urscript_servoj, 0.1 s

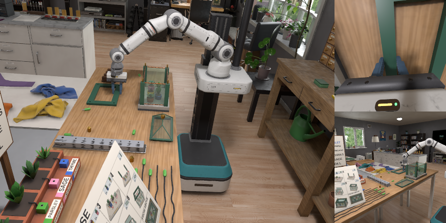R joints 71 57 71 0 52 -72, 274 -637 14, 0 -1 -100, 2 -100 1, 32. Torso joints 534. Base. Camera 1712 -427 733, -86 6 -50, 2 100 8
servoj([1.2468, 0.9862, 1.2424, -0.0008, 0.9070, -1.2615])
rq_move(182)
set_torso([0.534])
set_base([0.000, 0.000, 0.0000])

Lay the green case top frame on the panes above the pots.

servoj([1.2469, 0.9808, 1.2428, -0.0006, 0.9125, -1.2617])
rq_move(209)
